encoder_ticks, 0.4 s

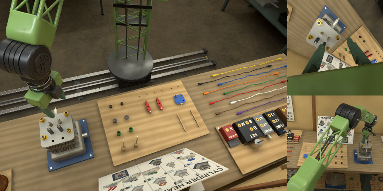R joints 17 55 69 0 56 90, 1019 -286 267, 0 0 -100, -96 29 0, 68. Torso joints 853. Base. Camera 1339 -40 864, -53 9 -85, 4 100 9
2237,2678,2830,2049,2685,3073,68,853,0,0,2048

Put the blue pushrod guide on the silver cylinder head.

2183,2651,2948,2048,2594,2894,68,853,0,0,2048
